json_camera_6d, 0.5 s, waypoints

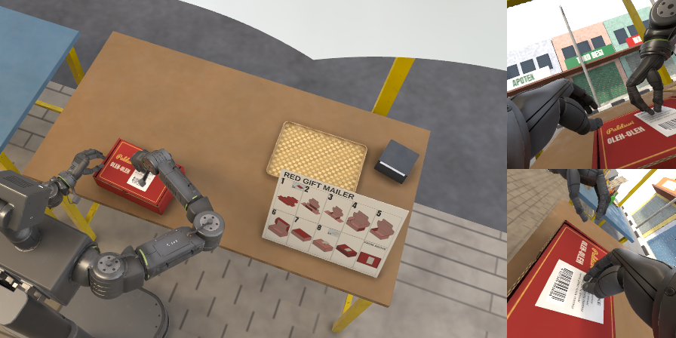R -395 4 1814, -6 43 90, -77 -60 23, 1, tips 12 33 104, 18 47 105, 3 47 105, -11 47 102, -23 49 92. L -524 -26 1772, 62 -15 77, -22 91 35, 16, tips 13 -25 104, 18 -54 105, 3 -53 105, -10 -54 102, -24 -55 91. Base. Camera 2533, 4 -45 -89
{"right": {"position": [-0.395, 0.004, 1.814], "rotation": [-0.637, 0.677, -0.369, -0.769, -0.597, 0.231], "gripper": 0.001, "thumb": [0.012, 0.033, 0.104], "index": [0.018, 0.047, 0.105], "middle": [0.003, 0.047, 0.105], "ring": [-0.011, 0.047, 0.102], "little": [-0.023, 0.049, 0.092]}, "left": {"position": [-0.524, -0.026, 1.772], "rotation": [0.754, 0.390, -0.528, -0.222, 0.908, 0.354], "gripper": 0.016, "thumb": [0.013, -0.025, 0.104], "index": [0.018, -0.054, 0.105], "middle": [0.003, -0.053, 0.105], "ring": [-0.010, -0.054, 0.102], "little": [-0.024, -0.055, 0.091]}, "base": [0.000, 0.000, 0.000]}

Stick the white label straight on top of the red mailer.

{"right": {"position": [-0.398, 0.015, 1.824], "rotation": [-0.654, 0.663, -0.365, -0.754, -0.612, 0.239], "gripper": 0.002, "thumb": [0.012, 0.032, 0.105], "index": [0.018, 0.047, 0.106], "middle": [0.003, 0.047, 0.105], "ring": [-0.011, 0.048, 0.102], "little": [-0.023, 0.049, 0.092]}, "left": {"position": [-0.586, -0.121, 1.813], "rotation": [0.758, 0.387, -0.525, -0.219, 0.909, 0.354], "gripper": 0.017, "thumb": [0.013, -0.025, 0.104], "index": [0.018, -0.054, 0.105], "middle": [0.003, -0.053, 0.105], "ring": [-0.010, -0.053, 0.102], "little": [-0.024, -0.055, 0.091]}, "base": [0.000, 0.000, 0.000]}
